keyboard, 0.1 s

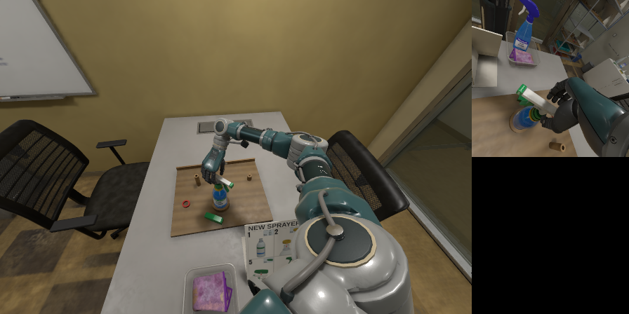R -80 598 433, 2 100 -2, -53 -1 -85, 39, tips 15 20 124, 21 74 125, 4 73 125, -13 74 121, -27 76 109. Base. Head -39 47. Camera 873, 0 73 68, 100 0 0

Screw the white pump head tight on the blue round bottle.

-
